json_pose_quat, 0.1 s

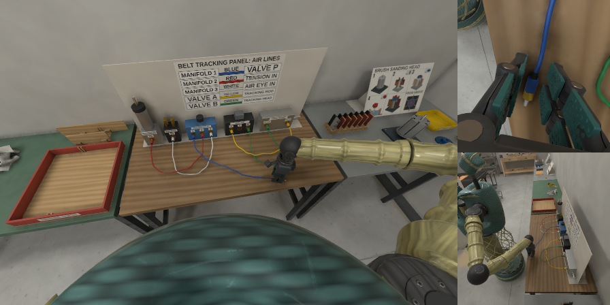R 527 -262 37, 1 0 -100, 97 -25 1, 27. Base. Head -3 53. Camera 124 -5 782, 60 -3 -80, -5 -100 0
{"arm": {"position": [0.527, -0.262, 0.037], "rotation": [0.001, 0.790, 0.613, 0.003], "gripper": 0.027}, "base": [0.000, 0.000, 0.000], "head": [-0.048, 0.924]}

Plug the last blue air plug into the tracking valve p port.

{"arm": {"position": [0.528, -0.263, 0.020], "rotation": [0.001, 0.791, 0.612, 0.003], "gripper": 0.024}}
